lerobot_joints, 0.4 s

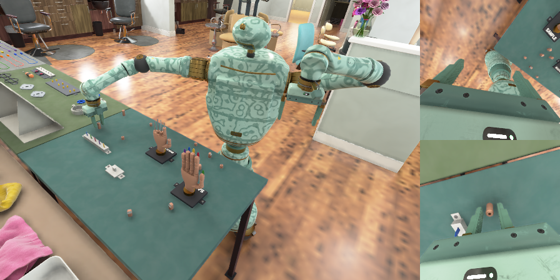R joints 117 95 -132 59 124 -84 -81, 263 -741 29, 0 0 -100, -92 38 0, 32. L joints 138 49 -102 112 164 -122 104, 391 222 343, 0 1 -100, 0 -100 -1, 110. Torso joints 332. Base. Camera 1187 72 749, -80 -16 -58, -25 97 7
{"right_j1.pos": 117.4, "right_j2.pos": 95.5, "right_j3.pos": -132.2, "right_j4.pos": 59.3, "right_j5.pos": 124.1, "right_j6.pos": -83.6, "right_j7.pos": -80.6, "right_grip.pos": 29, "left_j1.pos": 138.5, "left_j2.pos": 49.5, "left_j3.pos": -102.3, "left_j4.pos": 112.4, "left_j5.pos": 163.8, "left_j6.pos": -122.0, "left_j7.pos": 104.4, "left_grip.pos": 100, "t1.pos": 332.4, "forward.pos": 0.0, "left.pos": 0.0, "turn_left.pos": 0.0}

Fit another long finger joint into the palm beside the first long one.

{"right_j1.pos": 117.0, "right_j2.pos": 95.0, "right_j3.pos": -133.3, "right_j4.pos": 58.9, "right_j5.pos": 124.9, "right_j6.pos": -82.1, "right_j7.pos": -81.7, "right_grip.pos": 11, "left_j1.pos": 138.5, "left_j2.pos": 49.4, "left_j3.pos": -102.3, "left_j4.pos": 112.4, "left_j5.pos": 163.8, "left_j6.pos": -122.0, "left_j7.pos": 104.4, "left_grip.pos": 100, "t1.pos": 332.4, "forward.pos": 0.0, "left.pos": 0.0, "turn_left.pos": 0.0}
